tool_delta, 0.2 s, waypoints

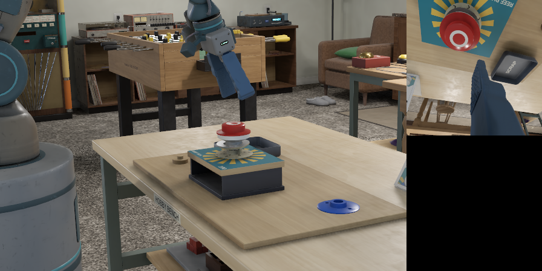R 49 238 1497, 26 95 19, -38 -8 92, 90. Camera 460, -1 22 98, 100 4 0

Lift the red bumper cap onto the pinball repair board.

R507498521
